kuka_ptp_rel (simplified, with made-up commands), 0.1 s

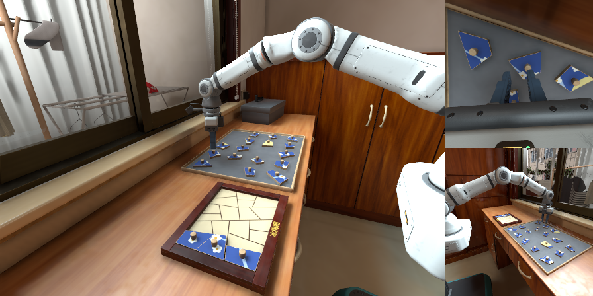R joints 1 61 55 1 65 -34, 775 -12 62, -1 1 -100, 53 -84 -2, 26. Torso joints 485. Camera 289 633 369, 53 -76 -37, -83 -56 -3

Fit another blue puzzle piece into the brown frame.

PTP_REL {A1 0.16, A2 0.35, A3 -0.30, A4 0.09, A5 -0.17, A6 -0.04}
